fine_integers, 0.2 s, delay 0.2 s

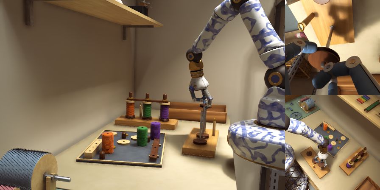R 351 -276 943, -18 -17 -97, 71 -71 -1, 49, tips 0 -37 139, -18 -10 99, -34 22 148. Base. Camera 258 1121 1189, 27 -95 -14, -96 -27 2
35072,-27629,94254,28032,11666,-3492,4934,0,-3685,13873,-1791,-1016,9881,-3440,2151,14764,0,0,0

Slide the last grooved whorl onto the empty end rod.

35023,-27700,88560,28013,11679,-3480,3481,0,-3423,13819,-1804,-1022,9926,-2985,1639,14676,16,-5,2
